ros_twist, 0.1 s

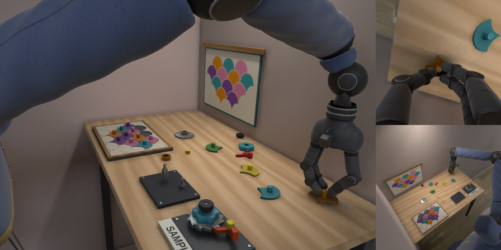R 842 -513 31, 0 0 -100, -20 98 0, 7, tips 0 -15 176, 15 15 178, -15 14 177. Base. Camera 224 -878 395, 49 81 -32, 86 -51 2

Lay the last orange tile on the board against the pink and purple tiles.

twist: {linear: {x: -0.015, y: 0.039, z: 0.123}, angular: {x: 0.01, y: 0.01, z: -0.09}}
gripper: {position: 0.003}
thumb: {thumb_x: 0.000, thumb_y: 0.000, thumb_z: 0.000}
index: {index_x: 0.000, index_y: 0.000, index_z: 0.000}
middle: {middle_x: 0.000, middle_y: 0.000, middle_z: 0.000}
cmd_vel: {linear: {x: 0.000, y: 0.000}, angular: {z: 0.00}}
